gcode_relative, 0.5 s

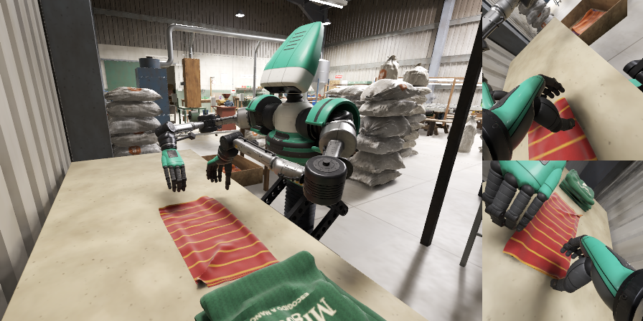R 514 -95 914, 1 2 -100, 0 100 2, 64, tips 15 8 124, 21 87 125, 4 87 125, -13 87 122, -28 90 109. L 356 -39 912, 0 -3 -100, -1 100 -3, 64, tips 15 -8 124, 21 -87 126, 4 -87 125, -12 -87 122, -28 -90 109. Base. Camera 714 754 1268, -46 -84 -29, -88 48 1

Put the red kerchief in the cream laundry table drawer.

T1 G91 G1 X12.8 Y84.2 Z0.5 A0.0 B0.0 C0.0 S69.5
T1 M100 (little) -0.1 -1.1 0.0
T2 G91 G1 X18.0 Y65.7 Z0.3 A0.0 B0.0 C0.0 S70.1
